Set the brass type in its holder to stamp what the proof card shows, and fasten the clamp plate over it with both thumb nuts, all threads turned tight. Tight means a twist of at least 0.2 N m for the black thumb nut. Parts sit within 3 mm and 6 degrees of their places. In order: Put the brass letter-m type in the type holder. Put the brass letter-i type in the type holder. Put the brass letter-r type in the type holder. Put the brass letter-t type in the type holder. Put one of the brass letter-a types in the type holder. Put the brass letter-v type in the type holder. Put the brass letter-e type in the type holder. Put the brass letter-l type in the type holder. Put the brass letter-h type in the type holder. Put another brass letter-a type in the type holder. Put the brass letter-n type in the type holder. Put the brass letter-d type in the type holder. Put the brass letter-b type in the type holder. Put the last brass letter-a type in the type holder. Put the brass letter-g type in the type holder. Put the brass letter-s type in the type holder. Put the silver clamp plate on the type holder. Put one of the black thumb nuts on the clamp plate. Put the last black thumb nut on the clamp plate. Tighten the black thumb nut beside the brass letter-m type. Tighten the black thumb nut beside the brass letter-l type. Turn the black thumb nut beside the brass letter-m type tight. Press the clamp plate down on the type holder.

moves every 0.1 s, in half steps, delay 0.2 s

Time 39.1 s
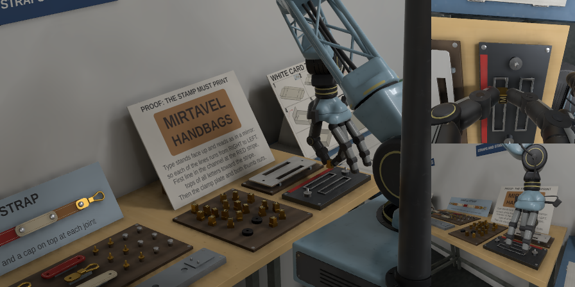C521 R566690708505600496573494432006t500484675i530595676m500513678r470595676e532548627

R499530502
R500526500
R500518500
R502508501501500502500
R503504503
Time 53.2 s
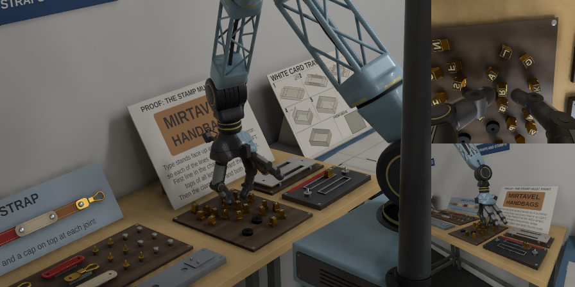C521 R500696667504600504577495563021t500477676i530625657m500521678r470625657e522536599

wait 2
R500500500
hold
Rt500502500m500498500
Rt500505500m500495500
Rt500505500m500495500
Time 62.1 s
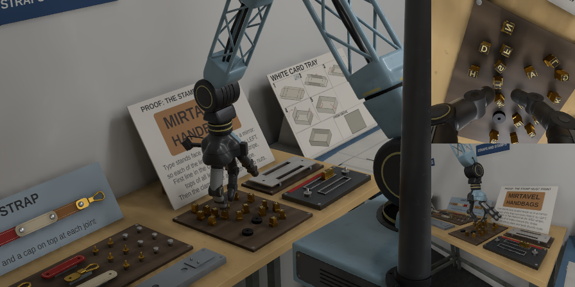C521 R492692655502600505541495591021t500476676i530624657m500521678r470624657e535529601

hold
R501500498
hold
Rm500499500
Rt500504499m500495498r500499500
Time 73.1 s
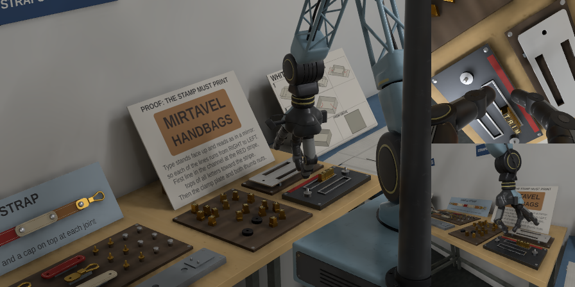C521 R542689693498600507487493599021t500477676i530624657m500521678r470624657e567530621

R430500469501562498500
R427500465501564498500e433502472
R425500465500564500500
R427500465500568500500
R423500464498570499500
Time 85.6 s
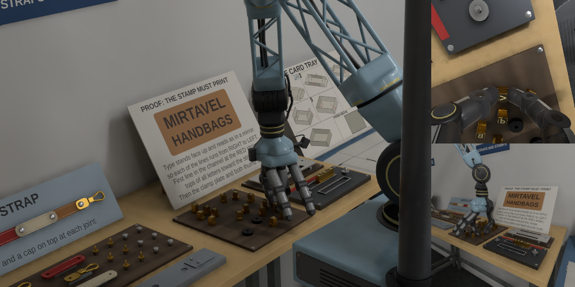C521 R525698661501600495538495408008t500483676i530624657m500514679r470625656e525534599

R500494500t500512495i500492506m500483492r500492506
R500484500t500511496i500492506r500492506
R500468500i500492505r500492506
R502454501i500492505r500492505
R508456509500496500500i500492505r500492505
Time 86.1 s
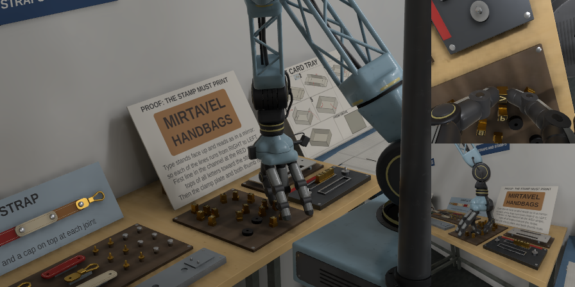C521 R525695662501600496538495408006t500483675i530611668m500513678r470612667e526532597

R520474525500490500500i500492505r500492505
R537492544498484499500i500492505r500492505
R556500565498476499500i500492504r500492504
R569502581500472500500e532514566
R581504593502470501500
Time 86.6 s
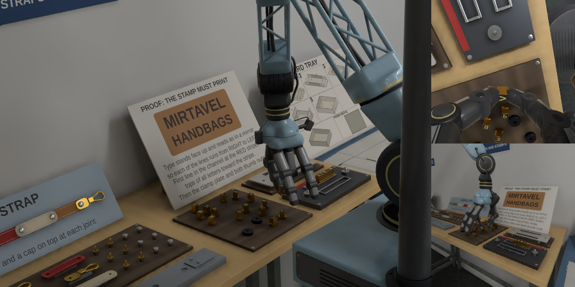C521 R532689670502600495549495413006t500483675i530599675m500513678r470600674e531531600

R582506596502470501500i500498501r500497501
R571504584500470500500
R552502562500476500500
R536500540502484501500
R520500523
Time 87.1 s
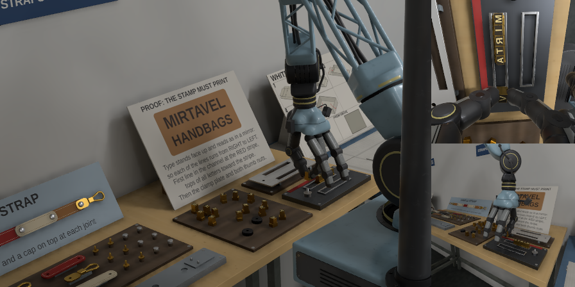C521 R551690693503600496570495429006t500483675i530595676m500513678r470595676e540536617

R508500509502498499500
hold
hold
R500500500
R500504500
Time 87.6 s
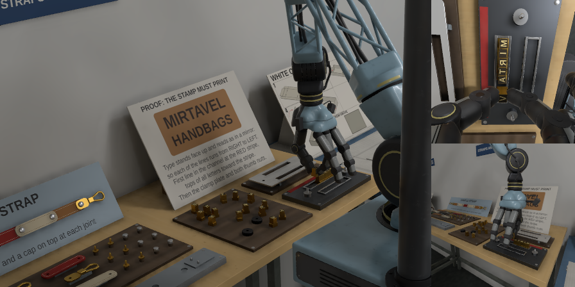C521 R554690696503600497573496431006t500484675i530595676m500513678r470595676e541537619

R498508499500498500500
R498514499
R500524500
R500528500
R500522500
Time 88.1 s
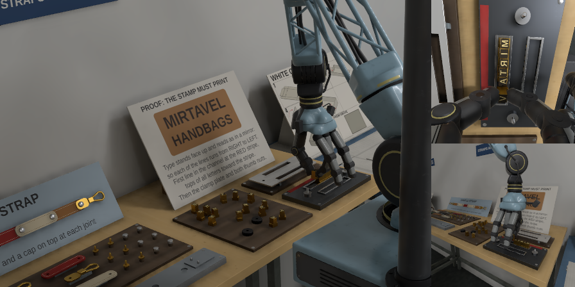C521 R554693696503600497573495432006t500484675i530595676m500513678r470595676e540538621

R502512501
R503506503
R503504505
hold
hold
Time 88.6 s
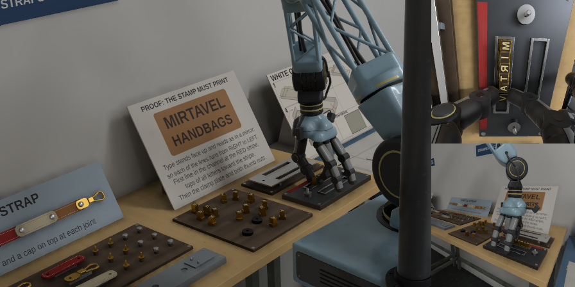C521 R554697696503600497573495432006t500483675i530595676m500513678r470595676e540540623

Rt500509497m500486495
Rt500503499m500495498
Rt500499500m500501500
hold
Rt500499500m500501500
Rm500501500
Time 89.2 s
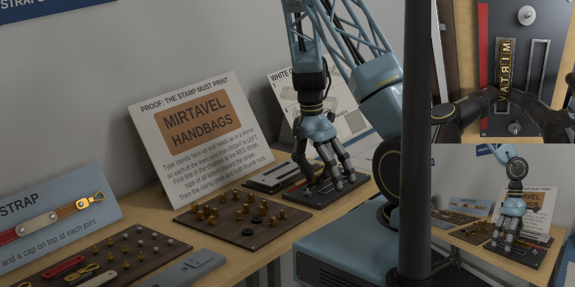C521 R554697696503600497573495432009t500482676i530595676m500514678r470595676e540541623

Rt500498499m500503500
Rt500495499i500509496m500507500r500508496
Rt500494500i500517491m500507501r500516491
Rt500497500i500521487m500504500r500517490
R500498500i500518487m500501500r500516490
R500490500i500512491r500512492
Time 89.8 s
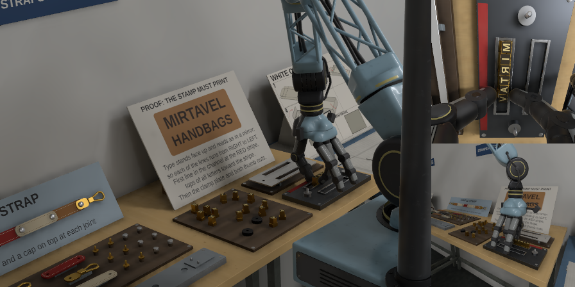C521 R554697696503600497573496432019t500478675i530603673m500520678r470602672e540541624

R501482498i500508493r500510493
R499470498500498500500r500507494
R497464495500494500500i500502498
R489470482500484500500i500503497r500502498
R478484462500468500500i500503497
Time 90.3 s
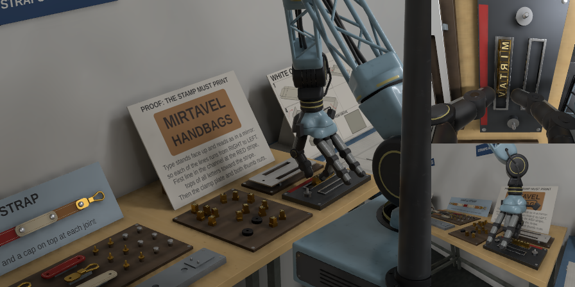C521 R554694696503600497574496432021t500477675i530621660m500521678r470622659e540539621

R462496438498450499500i500505496
R453498421500434500500i500503497
R440500401500424500500
R432500387500420500500i500505496
R429500382498420499500i500505496
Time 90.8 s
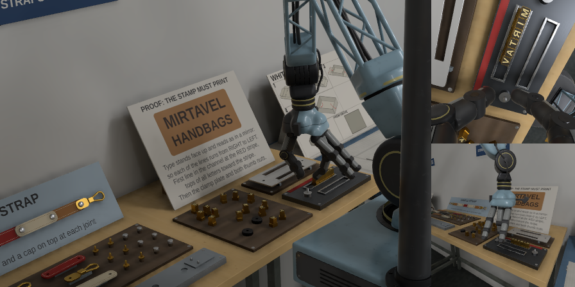C521 R547689684504600499593496463021t500477675i530621661m500521678r470624657e543531611

R431500383498420499500
R436500393500422500500i500503497e517474451
R444500408500426500500
R458506431498442501500
R469514449498458501500
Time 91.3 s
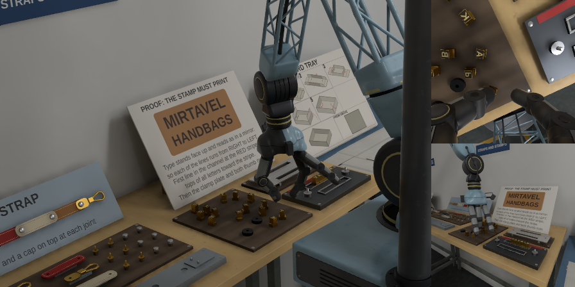C521 R529690654505600503593495536021t500477675i530624658m500521678r470624657e546522595

R481518471498476501500
R491516487498490501500
R499510498
R500504500500500500500
hold
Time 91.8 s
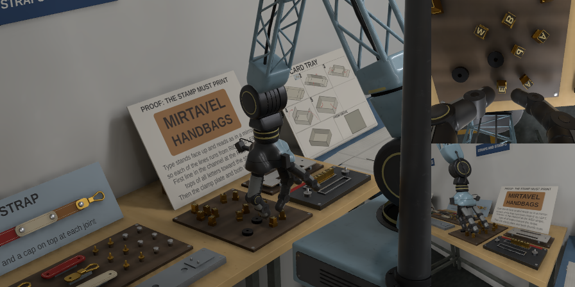C521 R521693642503600504575495566021t500477675i530625657m500521678r470624657e545522593

hold
R502500501m500499500
Rt500499500m500499500
Rt500502500i500498502m500495499r500498502
Rt500500501i500500501m500500501r500501500
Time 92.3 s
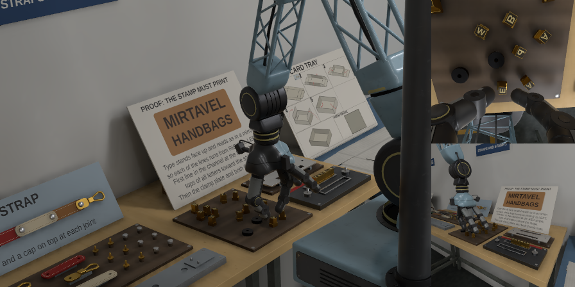C521 R521693642503600504575495566021t500477675i530625657m500521678r470624657e545522593

Rm500501500
Rt500504499i500499501m500494498r500499501
Rt500501500i500500499m500499500r500499500
R500504500t500502499i500501499m500498499
R500508500t500501500i500502498m500502501r500502498
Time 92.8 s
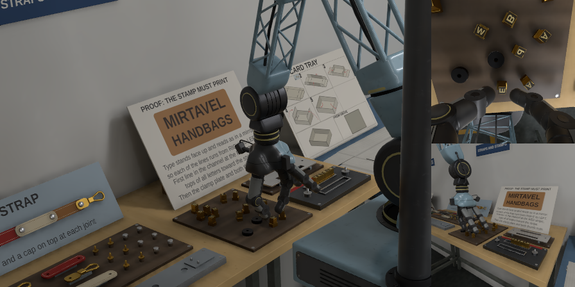C521 R521693642503600504575495566015t500478676i530623658m500517677r470624658e545522593

R502516501i500504496m500502501r500505496
R502522501
R500520500r500503497
R500514500i500503497
Ri500503497
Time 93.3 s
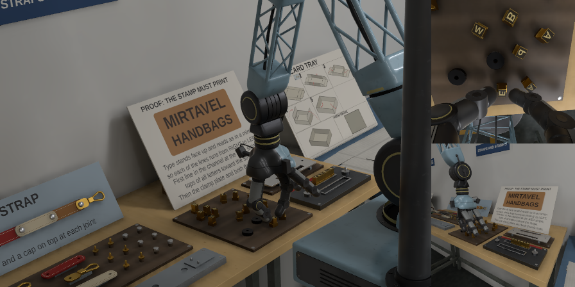C521 R521697642503600504575495566016t500479675i530622660m500518678r470625657e543524596

hold
hold
Rm500499500
Rt500504500m500495500
hold
Rt500504500m500495500
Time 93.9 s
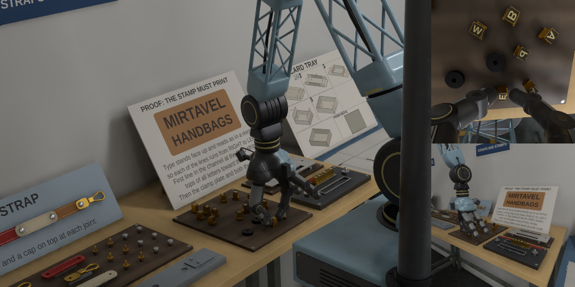C521 R521698642503600504575495566014t500480675i530621660m500517678r470625657e542524596

Rt500499500m500499500
Rt500503499i500503497m500493497r500498502
Rt500507497i500499501m500487494r500493506
Rt500511495i500495504m500483492r500493506
Ri500493505m500485493r500492506
R500490500t500511496i500492506m500485494r500492506
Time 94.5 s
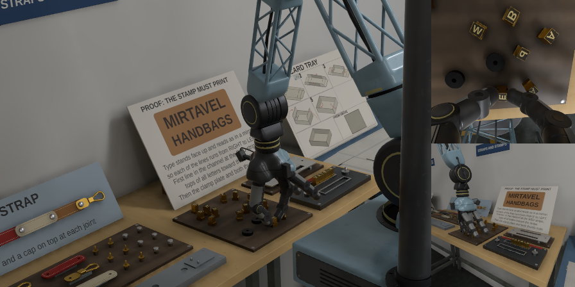C521 R521698642503600504575495566007t500482675i530619662m500513677r470621660e542524596

R500478500i500492505r500492506
R500464500500498500500i500492505r500492505
R501454502500496500500i500493504m500484493r500492505
R510462516500484500500i500493504r500492505
R520478531500468500500i500493504r500492505
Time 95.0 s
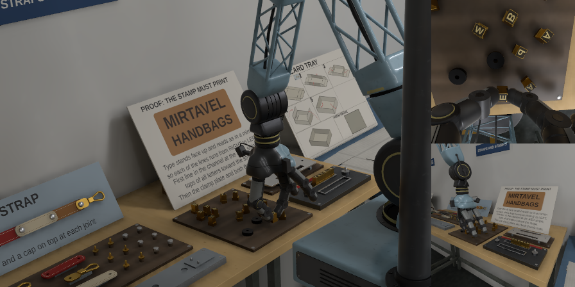C521 R521693642503600504574495567007t500483675i530607670m500513678r470608669e547521591

R527494548498454499500i500494503r500493504
R533500558500444500500
R536502561500440500500
R539502564500440500500i500497501r500498501
R539502566500442500500
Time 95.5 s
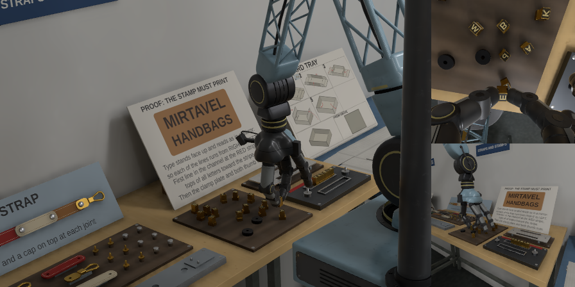C521 R528689653502600505544495589007t500483675i530598675m500513677r470599675e555521598

R541502567500444500500
R540500568502444501500
R542502569502440501500
R542502569500438500500
R541502571500438500500
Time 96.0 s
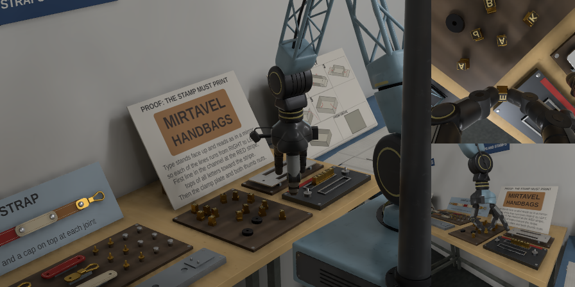C521 R538689671499600505492494600006t500483675i530595676m500513677r470598676e567524611

R541502573500436500500
R541502571500432500500
R533502556501444502500
R523500536501462502500
R511498518502480501500
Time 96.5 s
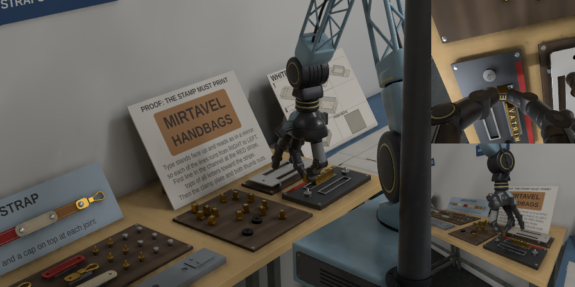C521 R549690690497600504437495577006t500483675i530595676m500513677r470597676e581529623

hold
hold
hold
R501506498500502500500
R501514498500504500500
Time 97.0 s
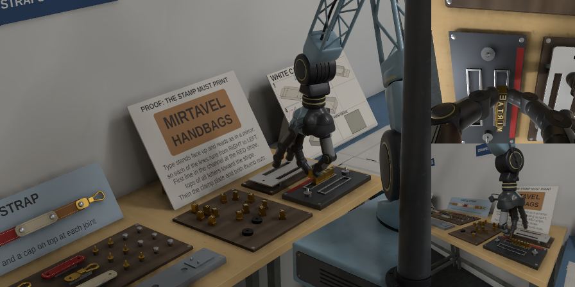C521 R551690693496600504427494568006t500483675i530595676m500513677r470597676e584530625

R501522498500504500500e500510515
R501526498e499514518
R501524498e497512516
R500518500e497508511
R501508502e498506508
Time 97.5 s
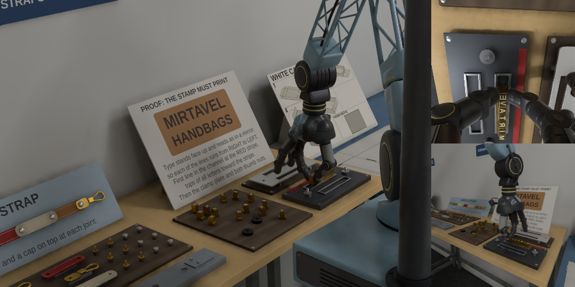C521 R552695693496600504429494570006t500484675i530595676m500513677r470597676e583533628

R503508503e500506506
Re501504504
hold
Rt500507498i500499500r500499500
hold
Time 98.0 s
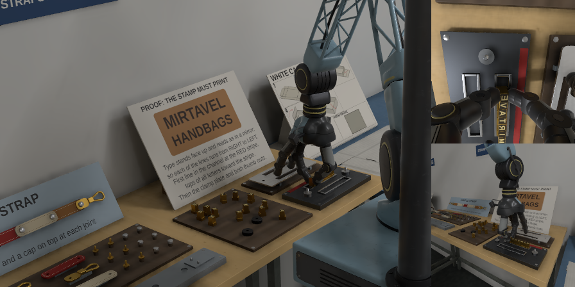C521 R552696693496600504429494570006t500485674i530595676m500514678r470597676e583533629

hold
R502502501r500498500
R502496501
R502492501
R500490500
hold
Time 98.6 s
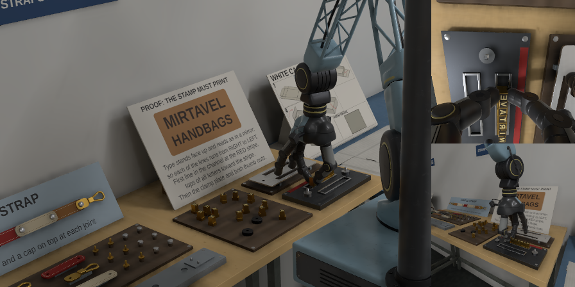C521 R552695693496600504429494570007t500484675i530594676m500513678r470594676e583533628

hold
hold
R496500499500502500500
R494500498
hold
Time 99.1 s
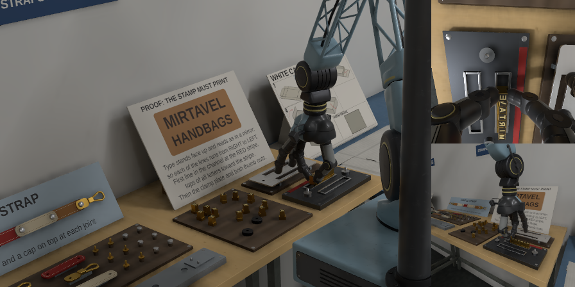C521 R552694693496600504429494570007t500483675i530594676m500513678r470594676e583532628

R499502498
R501504498t500510496
R500506500
R500508500
R500506500
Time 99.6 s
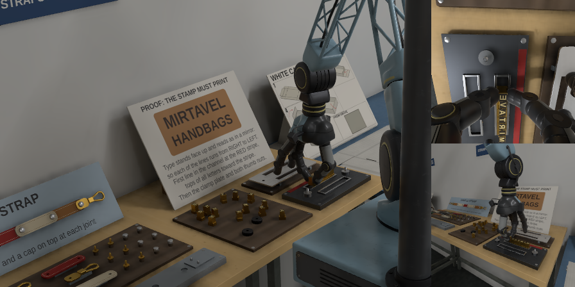C521 R551695693496600504429494571007t500483675i530594676m500513678r470594676e583533628

R500504500
R500502500501500498500
R501502502
R503502503
hold
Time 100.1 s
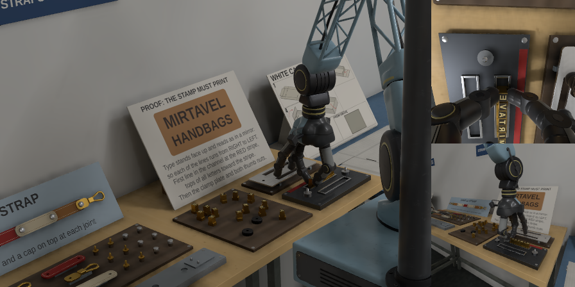C521 R551697693496600504429494571007t500484675i530594676m500513678r470594676e582533629

hold
R500500500
hold
R500500500t500507497m500488495
Rt500502499m500496498
Rt500499500m500501500
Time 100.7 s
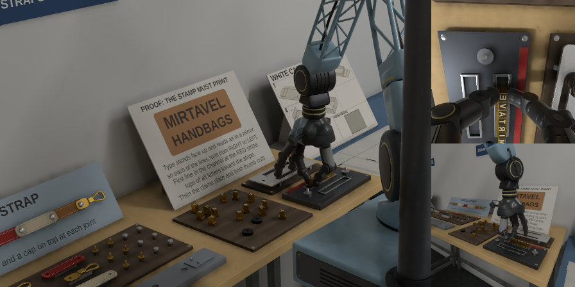C521 R552697694496600504429494571007t500483675i530594676m500513678r470594676e582534629

hold
Rt500499500
Rt500499500m500501500
Rt500497500i500502499m500503500r500502499
Rt500496500m500505500
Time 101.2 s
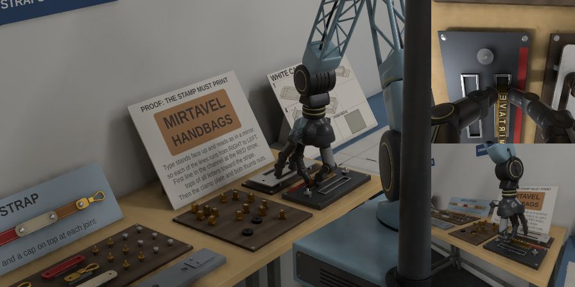C521 R552697693496600504429494571011t500481675i530594676m500515678r470594676e582534629

Ri500504499m500504500r500504499
Rt500498500i500516492r500513493
R500498500i500520488r500517490
R500490500i500516490m500501500r500516490
R500480500i500514490r500513492
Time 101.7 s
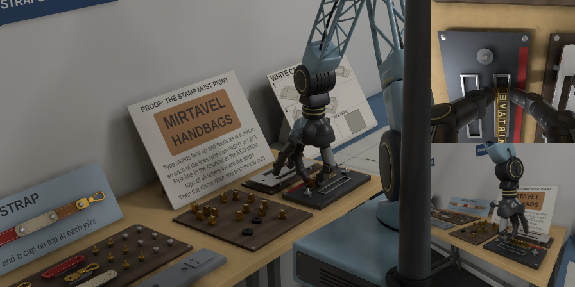C521 R552697694496600504429494571019t500478675i530609669m500520678r470606670e582534629

R498468499500496500500i500509493r500510493
R494464498500490500500i500506495r500508494
R483474495500476500500i500503497
R469488493498456499500r500503497
R451498489498430499500i500501499
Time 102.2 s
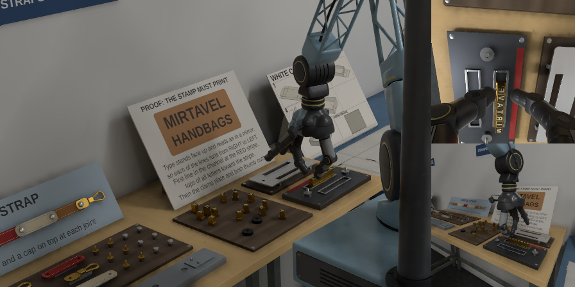C521 R550689693496600505423494564020t500478675i530624658m500521678r470623658e584530625

R437500487499412502500i500504496r500501499
R425498484499402502500e519520527
R416500481500396500500e513526533
R412502482500396500500t500499500
R410500481499396502500
